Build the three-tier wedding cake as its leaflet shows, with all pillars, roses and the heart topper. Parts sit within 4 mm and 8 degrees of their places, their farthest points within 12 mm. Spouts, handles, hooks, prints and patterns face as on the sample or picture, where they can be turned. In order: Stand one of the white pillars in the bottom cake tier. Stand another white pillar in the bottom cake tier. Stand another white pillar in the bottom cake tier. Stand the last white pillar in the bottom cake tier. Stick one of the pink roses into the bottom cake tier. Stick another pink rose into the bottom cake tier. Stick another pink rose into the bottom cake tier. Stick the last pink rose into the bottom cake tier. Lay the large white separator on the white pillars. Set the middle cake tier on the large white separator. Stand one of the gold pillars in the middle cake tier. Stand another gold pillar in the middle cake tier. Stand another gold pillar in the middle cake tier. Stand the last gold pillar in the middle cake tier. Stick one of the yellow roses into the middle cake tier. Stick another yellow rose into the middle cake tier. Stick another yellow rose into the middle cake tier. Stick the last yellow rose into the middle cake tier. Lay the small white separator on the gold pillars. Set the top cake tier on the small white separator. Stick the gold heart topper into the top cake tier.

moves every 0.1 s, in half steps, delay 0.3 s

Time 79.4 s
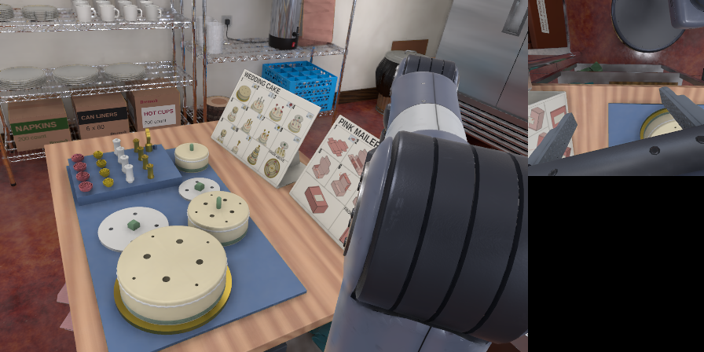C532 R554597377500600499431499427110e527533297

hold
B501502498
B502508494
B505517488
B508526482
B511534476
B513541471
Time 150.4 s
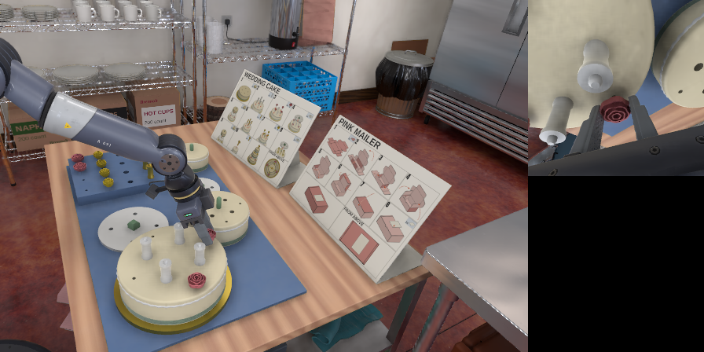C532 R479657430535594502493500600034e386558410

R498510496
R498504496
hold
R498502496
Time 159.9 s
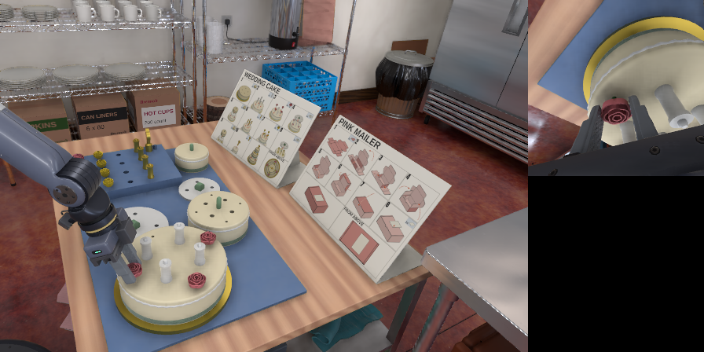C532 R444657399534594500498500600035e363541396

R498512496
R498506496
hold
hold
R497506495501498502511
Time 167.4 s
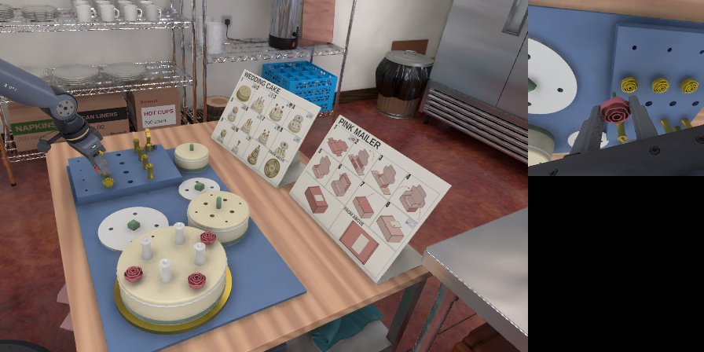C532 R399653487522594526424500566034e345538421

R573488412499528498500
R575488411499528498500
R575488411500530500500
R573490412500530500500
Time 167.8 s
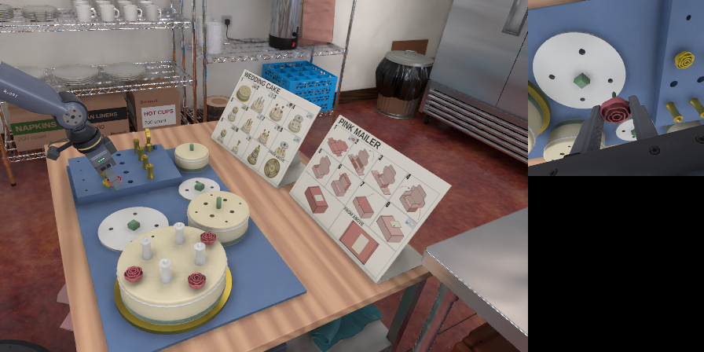C532 R415650469527594520441500581034e347537414

R569490413500526500500
R568492416499522498500
R560498427497516499500
R550506438500508500500
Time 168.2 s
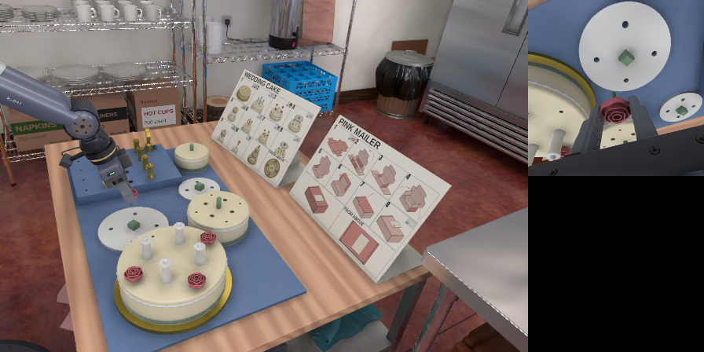C532 R430647450531594514460500592034e352537410

R535516457500504500500
R518520473
R506516488
R499508494
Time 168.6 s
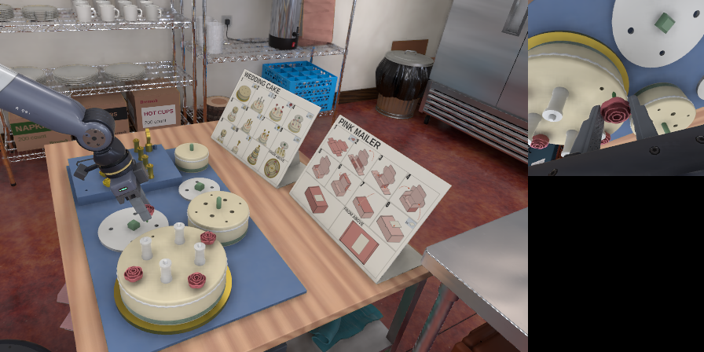C532 R443647435533594510471500596034e358539406

hold
hold
hold
hold
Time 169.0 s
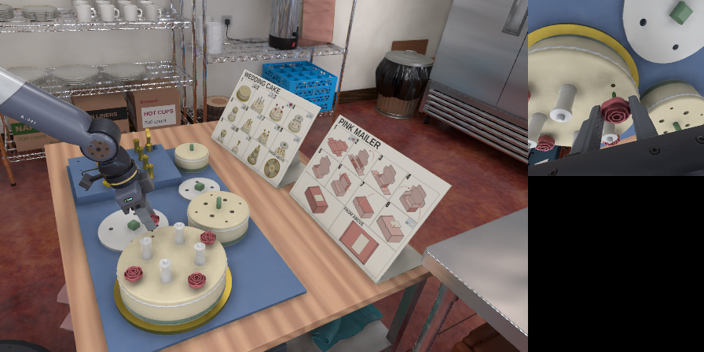C532 R446649432533594509472500596034e361541406

hold
R500502496
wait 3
R500512496
R500522496
R500524496
R501524497
R498524496
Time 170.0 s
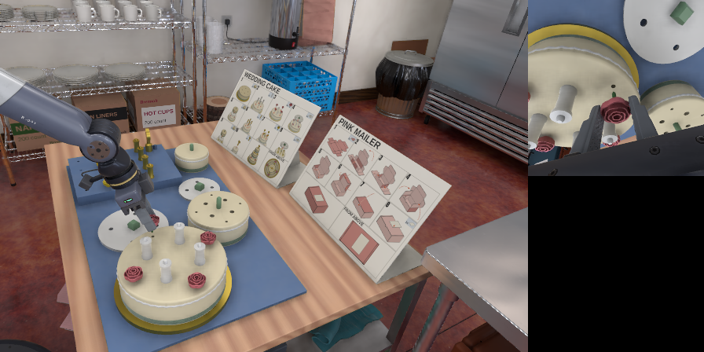C532 R446650432533594509472500596034e362541406

R498526496
R500528496
R500528496
R500520496
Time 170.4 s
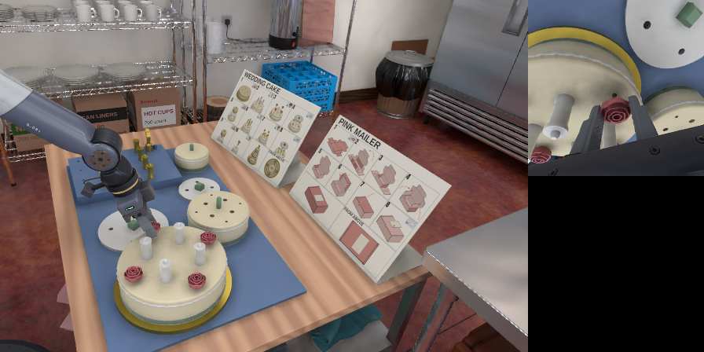C532 R446655432533594509472500596034e365542407

hold
R497512495
R497506495
R497504495
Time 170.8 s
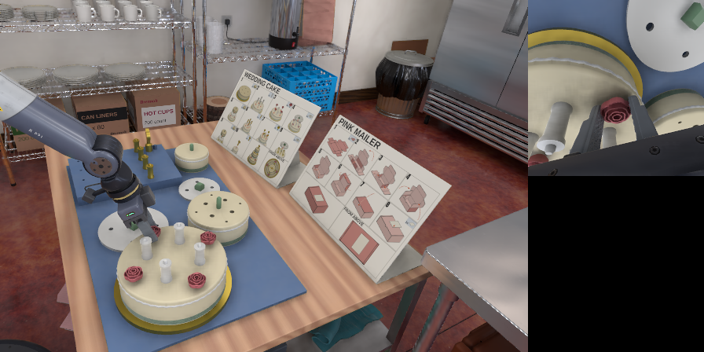C532 R446658432533594509472500596034e367543408

hold
hold
R497504495500500500511
hold
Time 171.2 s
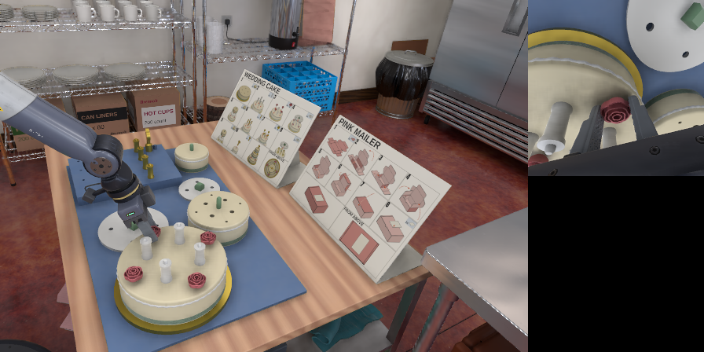C532 R446658432533594509472500596034e367543408

hold
hold
R500492496
R500474496
R497460499
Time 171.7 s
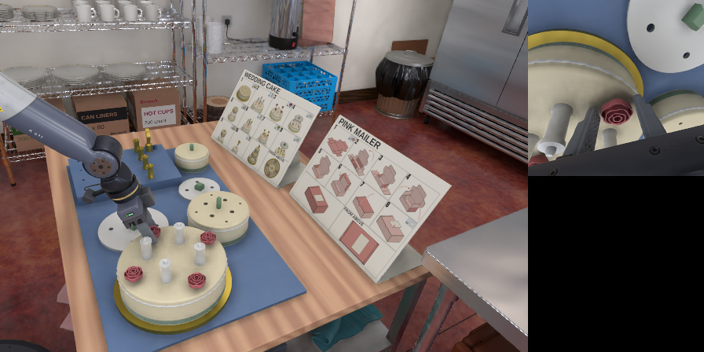C532 R446659432533594509472500596045e367543408

R492456506501498502500
R481464520499490503494
R471482536497480504500
R463498547496472506500
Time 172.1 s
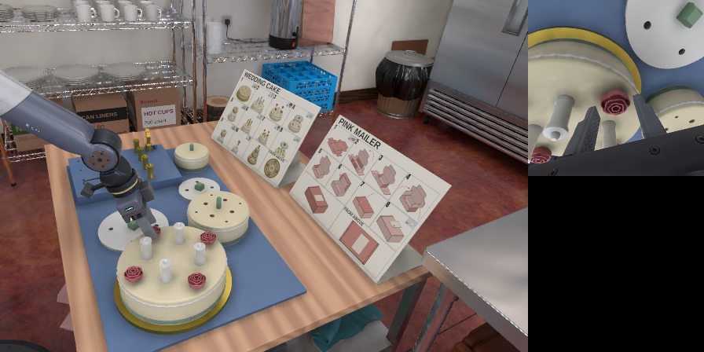C532 R446654432533594509472500596045e364542407

R462506550495468509500
R460512550495466509500
R460516550495464507500
R461524548495464507500
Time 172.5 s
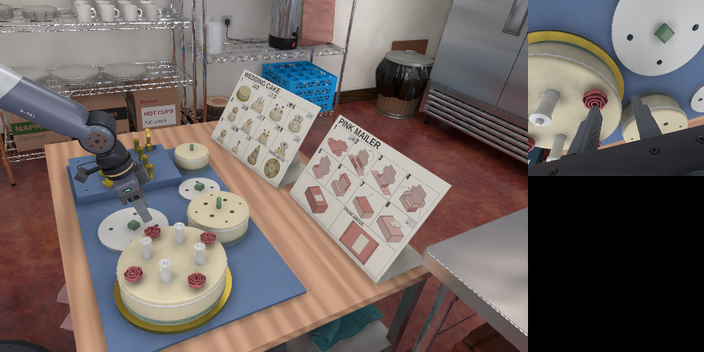C532 R440649440529595511460501592039e359540408

R464532544495466509500
R467540538495466509500
R473550531495466509500
R479556521496474506500
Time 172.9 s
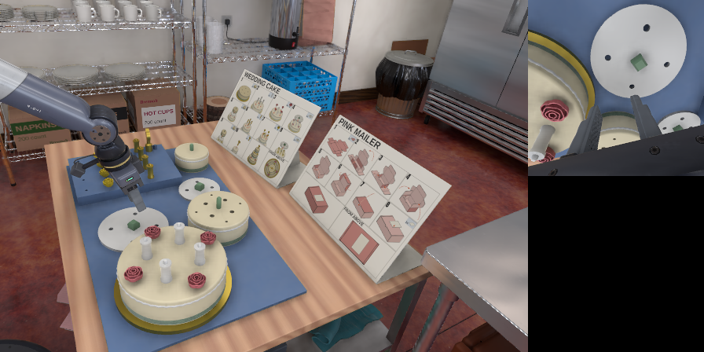C532 R432652452520597514437502578039e359541413

R487558511499486503500
R491550504
R496536500
R499522498
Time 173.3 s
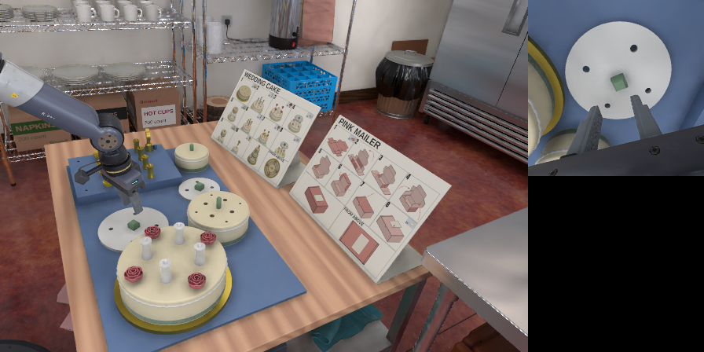C532 R426662460511598513421501561039e365545418

hold
hold
hold
hold
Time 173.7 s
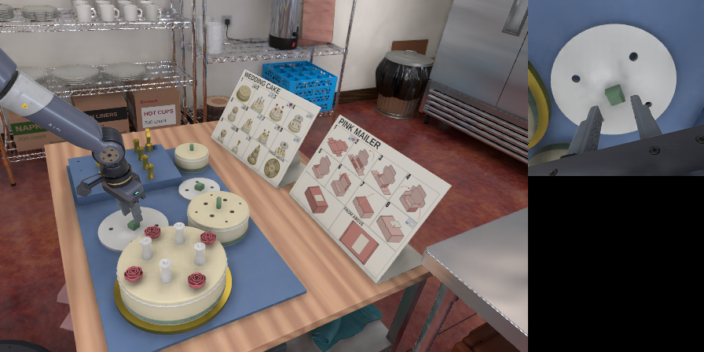C532 R425670461510599514419500559039e369548421

R500502496500496500500
R500502496500492500500
R501504497500490500500
R499508498500490500500
R498520496
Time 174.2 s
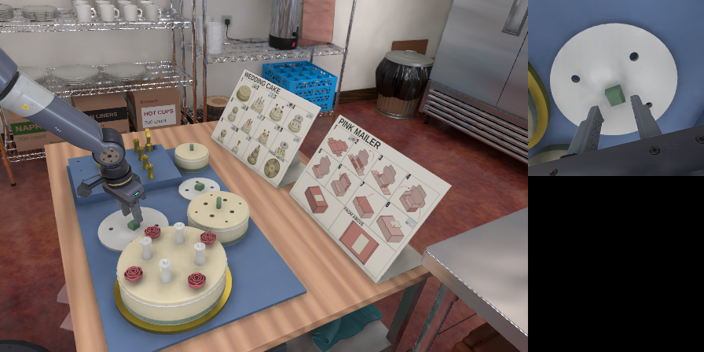C532 R425671461510598514419500558039e369548421

R498532496
R498532496
R498522496
hold
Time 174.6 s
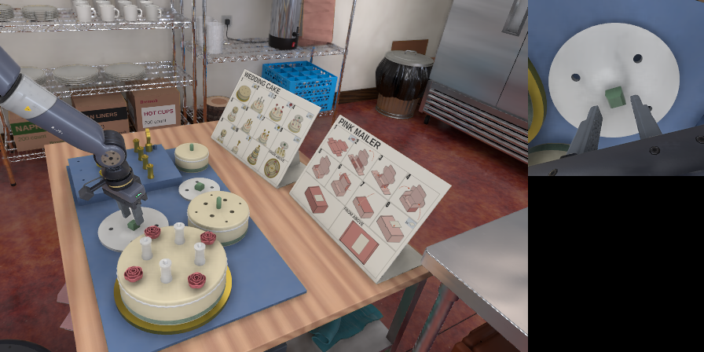C532 R425673461510599514415501553039e370549422

hold
R500502496500500500460
hold
hold
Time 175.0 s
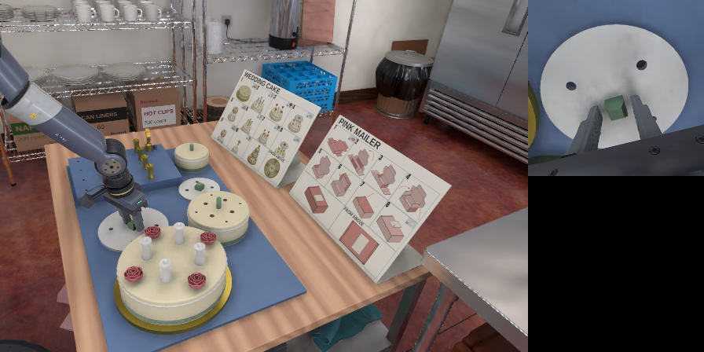C532 R425677461509599514415500553039e373551423

R499500498
hold
hold
hold
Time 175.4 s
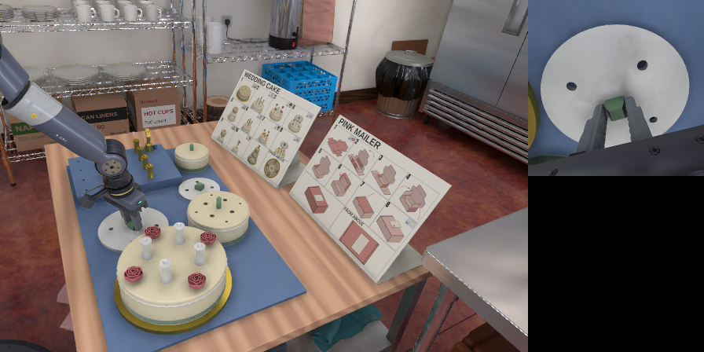C532 R425677461509599514415501553023e373551424

hold
R500482496
R500460496
R500432496
R502408495
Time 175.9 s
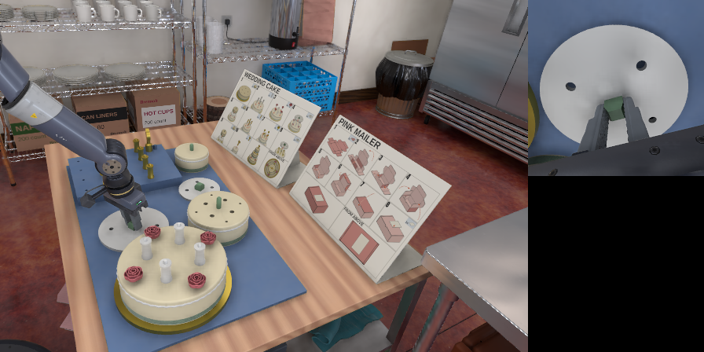C532 R425677461509599514415500553022e373551424

R502396490
R505392487
R510394484503504501500
R514396478503510501500
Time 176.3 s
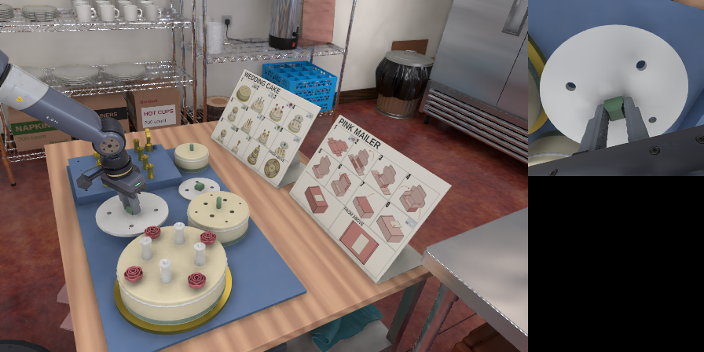C532 R426661460509599514415501553022e366545419

R522400467500512500500
R531406458500512500500
R544426443500512500500
R554450427500512500500
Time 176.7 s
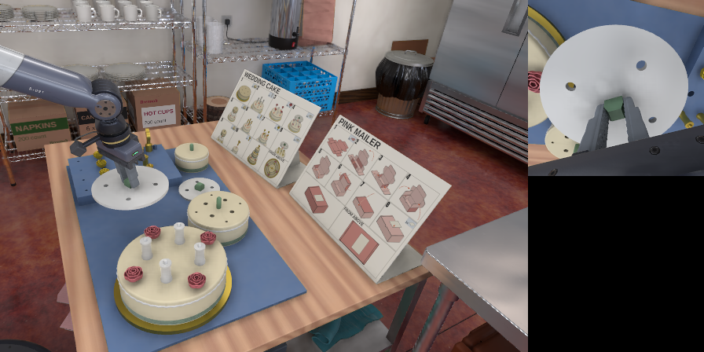C532 R428638457510598514418500557022e355539412

R559486420500512500500
R563512414500512500500
R564530416499512498500
R564536416499512498500
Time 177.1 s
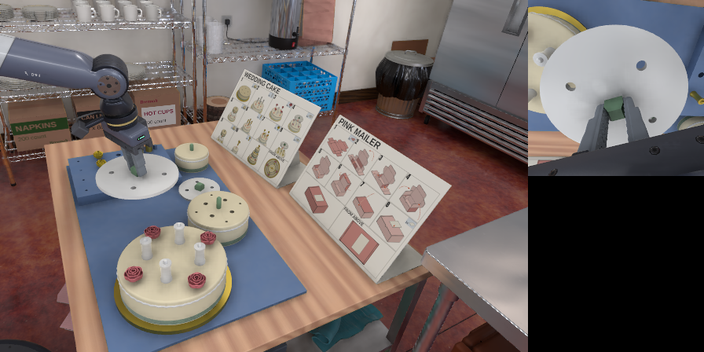C532 R438624444511599513424500564022e353538407

R559540420500510500500
R556542427500510500500
R543540442
R530538457499504498500
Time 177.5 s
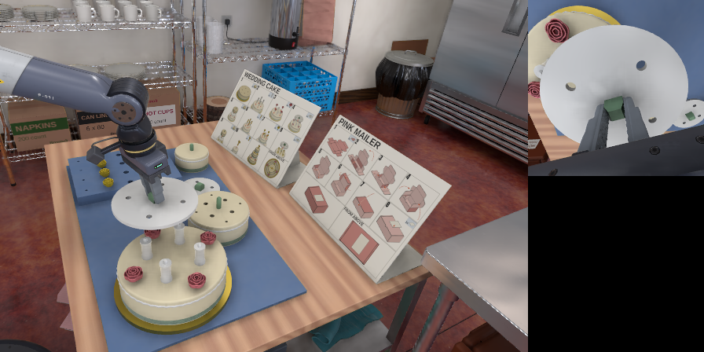C532 R452630427512599512430500571022e363541404

R518530473
R508522485
R501512493
hold
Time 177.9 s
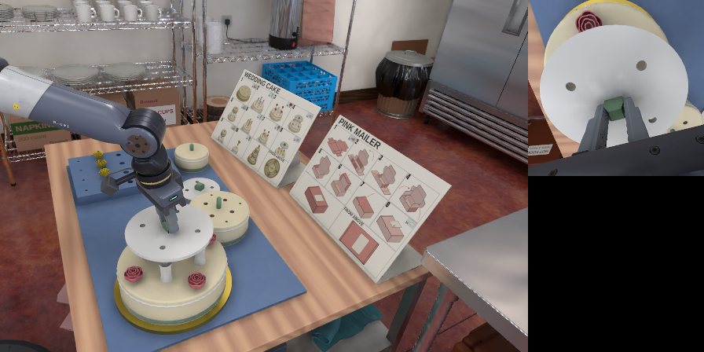C532 R461639416513599511433500574022e373547400

hold
hold
R499506498
R499514498
R499520498
